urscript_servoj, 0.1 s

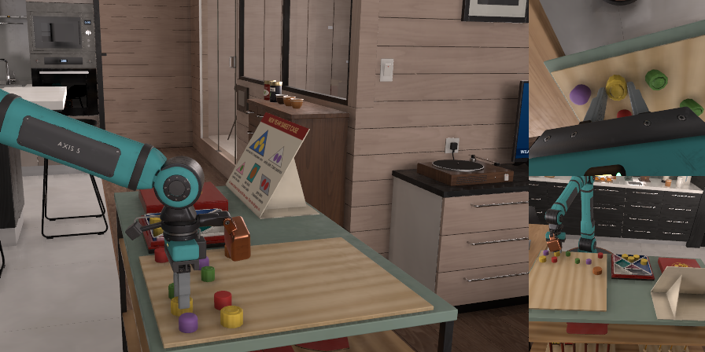R joints 4 -1 112 0 70 -16, 622 -40 40, 0 0 -100, -20 98 0, 37. Camera 666 -1063 512, 10 97 -23, 99 -10 1
servoj([0.0727, -0.0234, 1.9516, 0.0022, 1.2137, -0.2774])
rq_move(170)

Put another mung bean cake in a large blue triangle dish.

servoj([0.0627, -0.0343, 1.9194, 0.0022, 1.2573, -0.2672])
rq_move(177)
